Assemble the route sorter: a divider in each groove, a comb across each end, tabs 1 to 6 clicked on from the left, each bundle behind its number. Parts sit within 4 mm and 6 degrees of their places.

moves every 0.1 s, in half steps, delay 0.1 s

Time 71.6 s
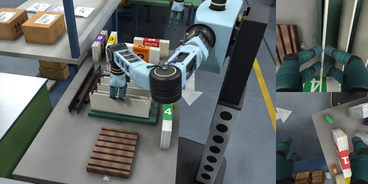C539 R558660617500600500457500410112t519434631i519566631m481566631r481434631e633613628 L479680463500600498517502598000t519510628i519495627m481493628r481508628e518613399

L502498496502496502500
L504498496504490504500
L504502496
L504506496
L502514498
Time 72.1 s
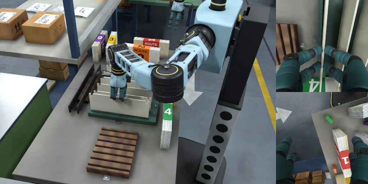C539 R558660617500600500457500410112t519434631i519566631m481566631r481434631e633613628 L479680463498600500513501599000t519510628i519495627m481493628r481508628e520612399

L502520498
L502528500
L502530500m500514492
L500524500
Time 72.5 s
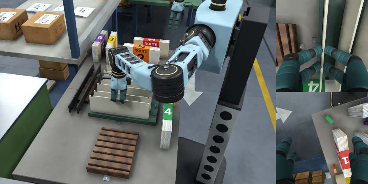C539 R558660617500600500457500410112t519434631i519566631m481566631r481434631e633613628 L479684463498600500513500599000t519510628i519495627m481493628r481508628e519613399

hold
Li500509496
hold
hold
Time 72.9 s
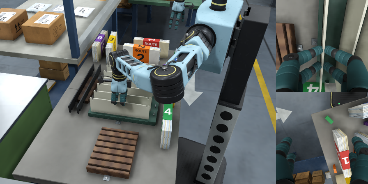C539 R558660617500600500457500410112t519434631i519566631m481566631r481434631e633613628 L479687463499600500513500599000t519510628i519495627m481493627r481508628e519613399

hold
Lt500497499i500505498m500507497r500493497
Lt500499500i500500499m500500499r500499500
Lt500502500i500498500m500498500r500502500
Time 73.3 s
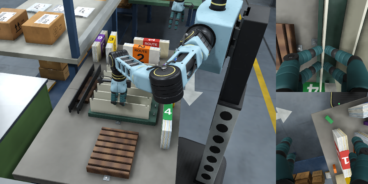C539 R558660617500600500457500410112t519434631i519566631m481566631r481434631e633613628 L479687463498600500513500599000t519511628i519494627m481493628r481509628e519613399

Lt500503500i500497500m500498500r500503500
Lm500499500
Li500499500
L502486498i500496501m500496501r500502501
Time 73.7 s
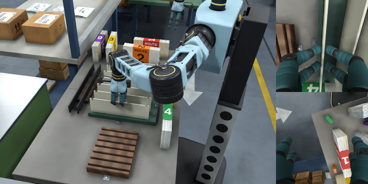C539 R558660617500600500457500410112t519434631i519566631m481566631r481434631e633613628 L479687463498600500513500599006t519513628i519492627m481491628r481511628e519613399

L502464498t500503502i500493502m500494502r500505502
L496454508500494500500t500505502i500495502m500496502r500504502
L483458525500484500500t500500501i500504500m500505500r500496500
L466472546500466500500t500501501i500498501m500499501r500500501
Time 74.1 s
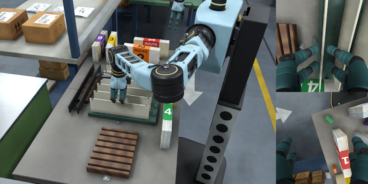C539 R558660617500600500457500410112t519434631i519566631m481566631r481434631e633613628 L478680464498600500510500600013t519517630i519487629m481487630r481514630e518613399

L451486563500444500500t500494498i500507498m500507497r500492497e430560544
L438494579500428500500t500501501i500498502m500499501r500501501
L429498590500418500500t500496499i500507498m500506498r500493498
L427498596502416500500t500502501i500498501m500498501r500502501
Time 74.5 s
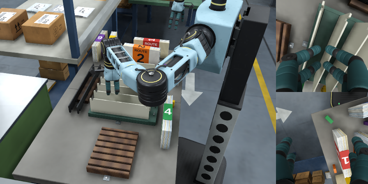C539 R558660617500600500457500410112t519434631i519566631m481566631r481434631e633613628 L468679476499600499472500596008t519515630i519490629m481490629r481510629e505624409

L425498600502414500500t500501501i500495502m500494502r500505502
L425498600500414502500
L425500600500414502500
L427502598500414502500
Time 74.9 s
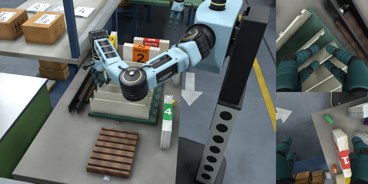C539 R558660617500600500457500410112t519434631i519566631m481566631r481434631e633613627 L454678493500600499429501571013t519516631i519486631m481485631r481514631e492633428

L429504594502412502500
L433512587502420502500i500499500
L442526573502432502500
L457548554500452502500
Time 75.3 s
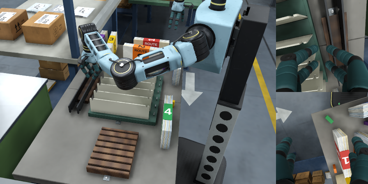C539 R558660617500600500457500410112t519434631i519566631m481566631r481434631e633613627 L443680509502600500405502531014t519516631i519485631m481485631r481515631e486635447

L474576533500472504500
L487578515
L496554504
hold
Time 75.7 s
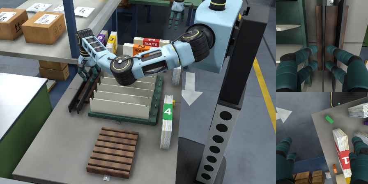C539 R558660617500600500457500410112t519434631i519566631m481566631r481434631e633613627 L439692513501600499402501519015t519516631i519485631m481484631r481515631e486639453

hold
hold
hold
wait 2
L502500496
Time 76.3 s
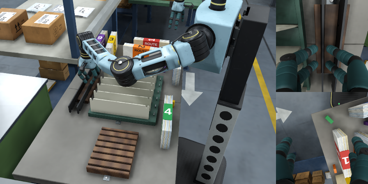C539 R558660617500600500457500410112t519434631i519566631m481566631r481434631e633613627 L439693513500600500402500519015t519516631i519485631m481484631r481515631e486639453

hold
L502500496
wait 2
L498514498
L498530498502498500500
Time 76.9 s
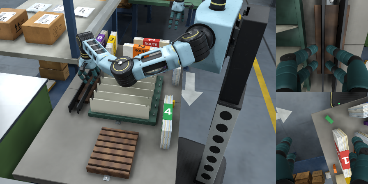C539 R558660617500600500457500410112t519434631i519566631m481566631r481434631e633613627 L439693513500600500402500519015t519516631i519485631m481484631r481515631e487639453

L498546498
L500550498
L502538498500500500500
hold
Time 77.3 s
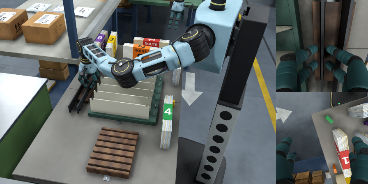C539 R558660617500600500457500410112t519434631i519566631m481566631r481434631e633613627 L439701513500600500402500518015t519516631i519485631m481484631r481515631e487642454

hold
Lt500495500i500505500m500505500r500495500
L500498498
Li500505500r500495500
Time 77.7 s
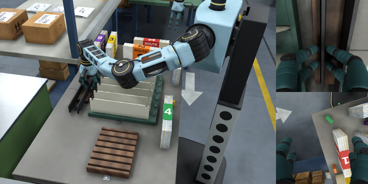C539 R558660617500600500457500410112t519434631i519566631m481566631r481434631e633613627 L439702513500600500402500518009t519512631i519487631m481487631r481512631e488642454

Lt500495500i500505500m500505500r500495500
Lt500495500i500505500m500505500r500495500
Li500505500m500505500r500495500
Lt500498499i500505498m500504498r500496498
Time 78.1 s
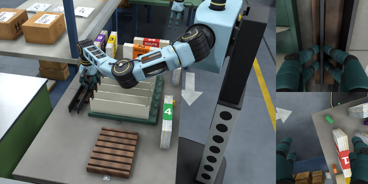C539 R558660617500600500457500410112t519434631i519566631m481566631r481434631e633613627 L439702513500600500402500518002t519509632i519490632m481490632r481509632e487642454

Lt500493496i500513493m500512494r500488494
Lt500487493i500521488m500520489r500480489
Lt500486492i500522487m500521488r500478487
Li500521488r500479488
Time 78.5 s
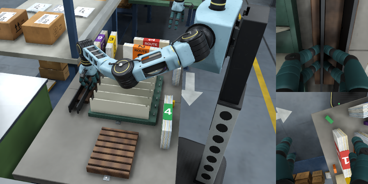C539 R558660617500600500457500410112t519434631i519566631m481566631r481434631e633613627 L439702513500600500402500518000t519508630i519492631m481492631r481508631e488642454

Lt500487493
hold
L502492498t500487494
L502482498
L502466498
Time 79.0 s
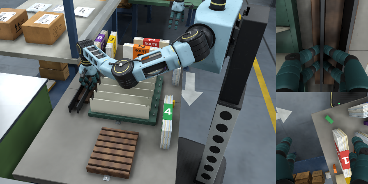C539 R558660617500600500457500410112t519434631i519566631m481566631r481434631e633613627 L439701513500600500402500518000t519508630i519492631m481492630r481507631e487642454

L502450498
L502434498
L504422498
L512410497
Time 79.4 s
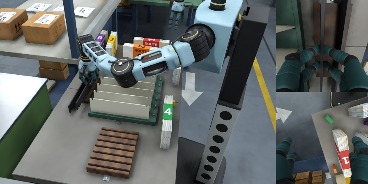C539 R558660617500600500457500410112t519434631i519566631m481566631r481434631e633613627 L439693513500600500402500518000t519508630i519492631m481492630r481507631e486639452

L524404493
L549414489500500498500
L571434484
L583462482500500496500
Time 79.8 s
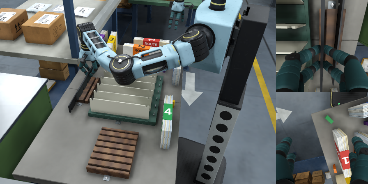C539 R558660617500600500457500410112t519434631i519566631m481566631r481434631e633613627 L444678512500600501402500518000t519508630i519492631m481492630r481507631e486635447

L583482482
L559494487498500496500
hold
hold
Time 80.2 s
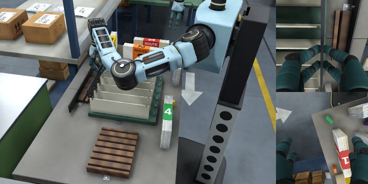C539 R558660617500600500457500410112t519434631i519566631m481566631r481434631e633613627 L456674510501600500402500518000t519508630i519492631m481492630r481507631e487635442

L504500498
hold
hold
L504516498500500498500
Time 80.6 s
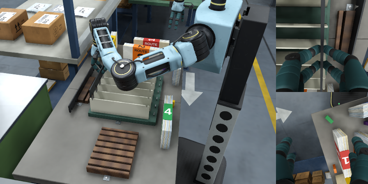C539 R558660617500600500457500410112t519434631i519566631m481566631r481434631e633613627 L456675510502600500402502518000t519508630i519492631m481492630r481507631e487635442

L504530498500498498500
L502540498
L502538498
L502534498
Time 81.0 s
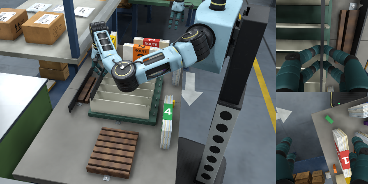C539 R558660617500600500457500410112t519434631i519566631m481566631r481434631e633613627 L457680510503600500401503517000t519508630i519492631m481492630r481507631e488637442

L504530498
L502526498
L502520498
L502514498
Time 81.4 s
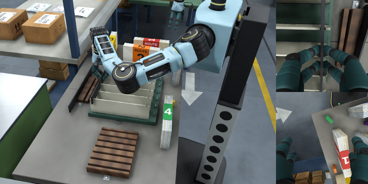C539 R558660617500600500457500410112t519434631i519566631m481566631r481434631e633613627 L457685510503600500401503517000t519508630i519493631m481492630r481507631e489639441

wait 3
Lt500490496i500516492m500516492r500484492
Lt500497499i500505498m500505498r500494498
L502500498t500501500i500499500m500499500r500501500
Lt500503500i500497500m500497500r500503500
Lt500505500i500495500m500495500r500505500
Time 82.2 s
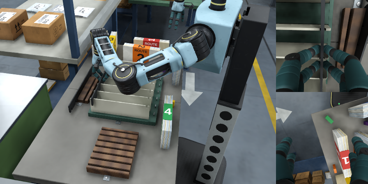C539 R558660617500600500457500410112t519434631i519566631m481566631r481434631e633613627 L457686510502600500401502517002t519509631i519491631m481491631r481509631e489639441

Lt500506500i500493500m500494500r500507500
hold
Li500497500r500503500
L502494500
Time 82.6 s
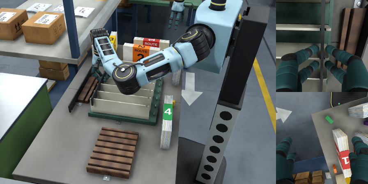C539 R558660617500600500457500410112t519434631i519566631m481566631r481434631e633613627 L457686510502600500401502517014t519515631i519485631m481485631r481515631e489639441

L502476498
L496454500
L472446503
L443450509500500502500
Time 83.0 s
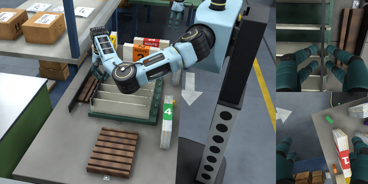C539 R558660617500600500457500410112t519434631i519566631m481566631r481434631e633613627 L456682510502600500401502517015t519516631i519485631m481484631r481516631e488637442

L411470515
L391492520500502502500
L391526520502502504500
L403558517
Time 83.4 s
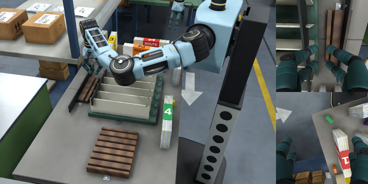C539 R558660617500600500457500410112t519434631i519566631m481566631r481434631e633613627 L441677513503600500402503517015t519516631i519485631m481484631r481516631e485633454

L433584511
L460590504
L482568499
L494536498500500504500
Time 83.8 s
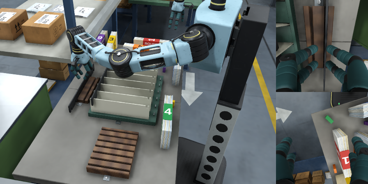C539 R558660617500600500457500410112t519434631i519566631m481566631r481434631e633613627 L430691515502600500402502518015t519516631i519485631m481484631r481516631e485636462

hold
hold
hold
L500514500500500502500
